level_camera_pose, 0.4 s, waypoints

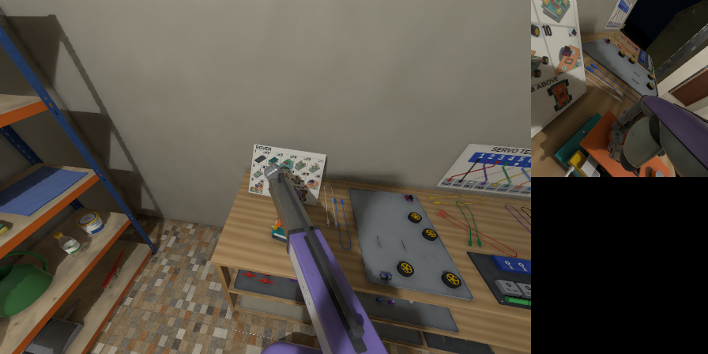R 145 768 681, 0 100 2, 96 1 -27, 18, tips 15 30 121, 24 63 123, 6 64 122, -7 29 64, -17 31 57. Base. Camera 1680, 0 65 76, 100 0 0
R536692420500600502596501473018t500500500i500500500m500500500r500500500l500500500 B500500500

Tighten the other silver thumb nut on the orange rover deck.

R536692420500600500586500449003t502510497i499493498m500495499r500500498l501499502 B499501500
